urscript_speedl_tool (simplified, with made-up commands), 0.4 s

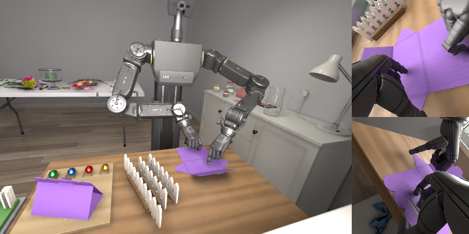R 115 426 711, 6 100 -7, 66 -9 -75, 31, tips 13 9 91, 13 69 92, 5 37 62, -8 34 55, -18 33 50. L 204 410 616, 8 99 6, 76 -10 64, 61, tips 13 11 103, 11 -90 103, 5 -37 62, -9 -33 56, -18 -33 50. Base. Camera 424, 2 35 94, 100 -7 0

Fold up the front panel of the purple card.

right: speedl(in_tool([-0.009, 0.020, -0.002, 0.01, 0.00, 0.00]), a=5)
right: rq_move(157)
right: set_thumb([0.000, 0.000, 0.000])
right: set_index([0.000, 0.000, 0.000])
right: set_middle([0.000, 0.000, 0.000])
right: set_ring([0.000, 0.000, 0.000])
right: set_little([0.000, 0.000, 0.000])
left: speedl(in_tool([0.000, 0.000, 0.000, 0.00, 0.00, 0.00]), a=5)
left: rq_move(66)
left: set_thumb([0.000, 0.000, 0.000])
left: set_index([0.000, 0.000, 0.000])
left: set_middle([0.000, 0.000, 0.000])
left: set_ring([0.000, 0.000, 0.000])
left: set_little([0.000, 0.000, 0.000])
set_base([0.000, 0.000, 0.000])
